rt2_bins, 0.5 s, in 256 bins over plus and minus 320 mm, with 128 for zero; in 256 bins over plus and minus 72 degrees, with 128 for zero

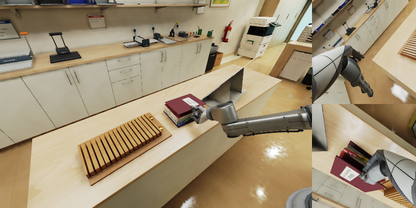R 657 -372 91, 96 25 -9, -9 -2 -100, 0, tips 18 44 133, 18 57 135, 7 48 68, -11 46 60. L 430 499 378, 0 0 -100, -100 -1 0, 104, tips 9 10 133, 25 -112 135, 6 -113 135, -11 -113 131. Base. Head -14 38. Camera 138 -20 586, 76 -19 -62, -24 -97 0

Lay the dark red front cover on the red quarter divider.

0 128 128 123 128 130 128 255 128 128 128 128 128 128 128 128 128 128 128 128 128 128 128 128 128 128 0 128 128 128 128 128 128 128 128 128 128 128 128 128 128 128 128 128
